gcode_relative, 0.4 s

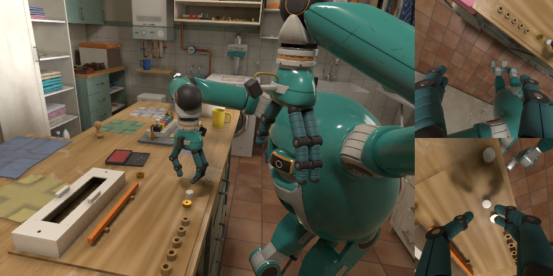R 450 -30 85, -1 -1 -100, -66 75 0, 37, tips 0 -28 146, 12 26 147, -12 27 147. L 369 295 292, 0 0 -100, 0 -100 0, 126, tips 0 75 145, 12 -74 147, -12 -74 147. Base. Camera 634 664 485, -30 -88 -36, -95 31 5

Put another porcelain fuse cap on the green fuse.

T1 G91 G1 X0.0 Y0.5 Z-13.1 A-0.2 B-0.3 C0.0 S37.2
